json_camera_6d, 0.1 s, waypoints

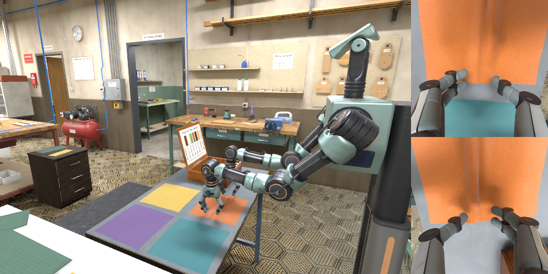R 132 316 1301, -5 99 15, -90 -11 42, 41, tips 0 -30 145, 12 29 147, -12 28 147. L 31 361 1118, 3 94 35, 90 13 -41, 42, tips 0 30 145, 12 -29 146, -12 -29 146. Base. Camera 1458, 0 -97 -24
{"right": {"position": [0.132, 0.316, 1.301], "rotation": [-0.429, 0.114, -0.896, -0.902, -0.114, 0.417], "gripper": 0.041, "thumb": [0.000, -0.030, 0.145], "index": [0.012, 0.029, 0.147], "middle": [-0.012, 0.028, 0.147]}, "left": {"position": [0.031, 0.361, 1.118], "rotation": [0.432, -0.326, 0.841, 0.902, 0.126, -0.414], "gripper": 0.042, "thumb": [0.000, 0.030, 0.145], "index": [0.012, -0.029, 0.146], "middle": [-0.012, -0.029, 0.146]}, "base": [0.000, 0.000, 0.000]}

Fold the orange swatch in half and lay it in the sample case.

{"right": {"position": [0.132, 0.316, 1.301], "rotation": [-0.428, 0.103, -0.898, -0.902, -0.118, 0.416], "gripper": 0.042, "thumb": [0.000, -0.030, 0.145], "index": [0.012, 0.029, 0.147], "middle": [-0.012, 0.029, 0.147]}, "left": {"position": [0.031, 0.362, 1.118], "rotation": [0.431, -0.332, 0.839, 0.902, 0.121, -0.415], "gripper": 0.042, "thumb": [0.000, 0.029, 0.145], "index": [0.012, -0.029, 0.146], "middle": [-0.012, -0.029, 0.147]}, "base": [0.000, -0.001, 0.000]}
